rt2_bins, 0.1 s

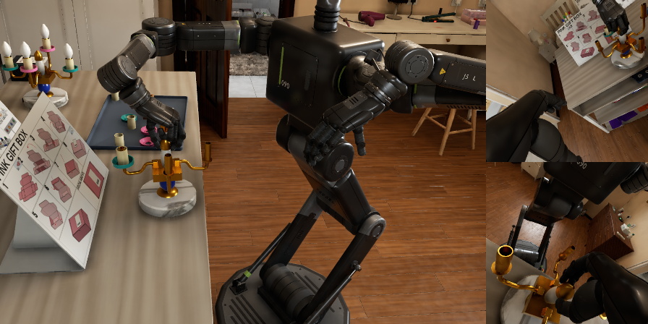R 426 -76 1044, 0 -1 -100, -87 49 0, 24, tips 15 27 124, 24 66 126, 6 66 125, -10 40 66, -22 39 59. L 237 341 1183, 0 0 -100, -94 34 0, 96, tips 15 12 123, 21 -106 124, 4 -106 125, -13 -107 122, -28 -104 102. Base. Camera 857 911 1652, -48 -70 -52, -84 54 5

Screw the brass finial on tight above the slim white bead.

0 128 128 128 128 128 128 205 128 124 128 128 128 128 128 126 128 128 128 128 128 128 128 128 128 128 128 128 128 0 128 128 128 128 128 128 128 128 128 128 128 128 128 128 128 128 128 128
